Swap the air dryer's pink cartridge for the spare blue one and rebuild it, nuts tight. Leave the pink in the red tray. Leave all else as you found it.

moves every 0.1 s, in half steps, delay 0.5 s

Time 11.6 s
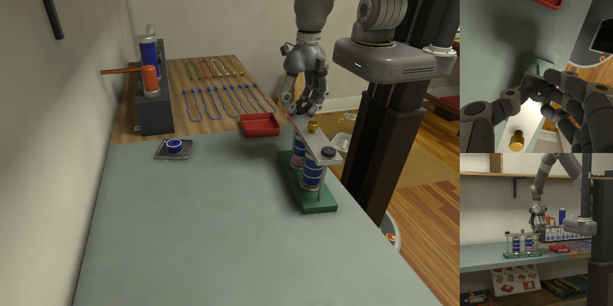C534 R551588440500600500586500550025t500479675i530517676m500528678r470517676e628458453

R499498504498390501500
R497498505500390500500
R497500505500390500500
R495500503498390501500t500519492
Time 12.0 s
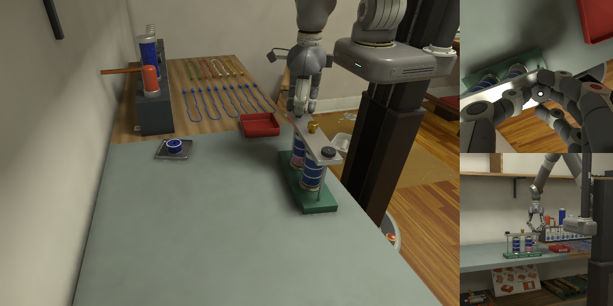C534 R552588439500600500520499598024t500481674i530509674m500529678r470509674e620452463

R495498503498390501500
R492498502498392501500
R492500500498392499500e484498517
R492500500499392498500t500518492i500501500r500501500
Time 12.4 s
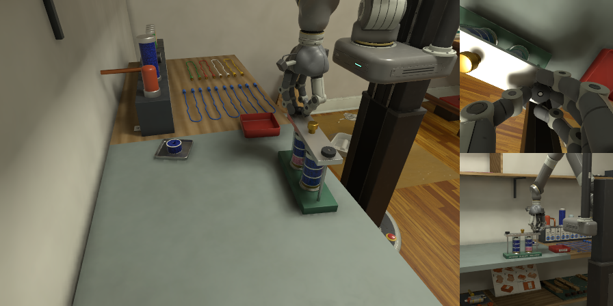C534 R553588440500600501441500580024t500481674i530508674m500529678r470508674e614448471

R493500498500394500500t500518493m500480495
R493500498498394501500m500481495
R493500496498394501500t500518493
R495500495500396500500
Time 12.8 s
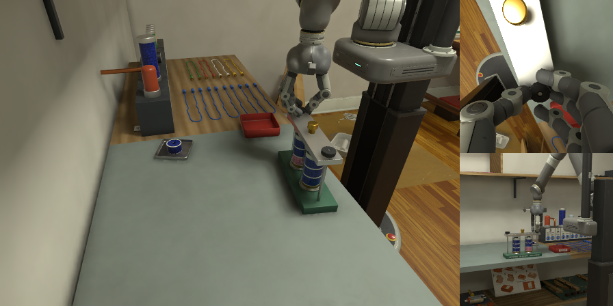C534 R553588441500600500401500510024t500480675i530508674m500528678r470508674e610446477

R495500495500396500500
R497500495500396500500t500517493i500501501m500482495r500501501
R497500495500396500500
R498500492500396500500
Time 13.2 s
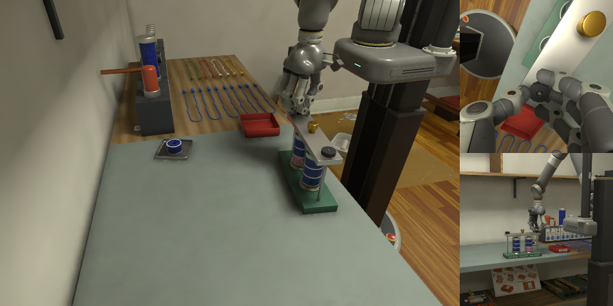C534 R553588442500600500425500434025t500480675i530508674m500528679r470508674e607446481

R498500494500394500500t500516493m500483495
R498500494500394500500e490502503
R500502494502396499500
R503502495502396499500
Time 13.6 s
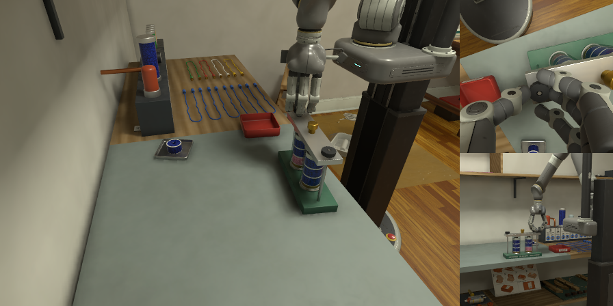C534 R552588442500600500494500400025t500479675i530509674m500528679r470509674e603445484

R501500496500396500500t500515494i500501500r500501500
R503500497500412500500
R504500499500452500500
R502502499t500516494i500499500m500482495r500499500
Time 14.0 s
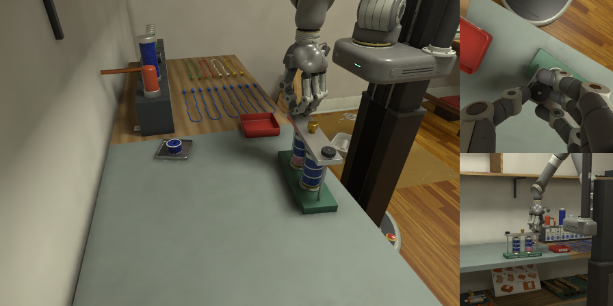C534 R551587441500600500568500427025t500479675i530510675m500528679r470510675e601445486

hold
hold
R504500501t500510497m500488497
R506500500500506500500t500502500i500501500m500498500r500501500
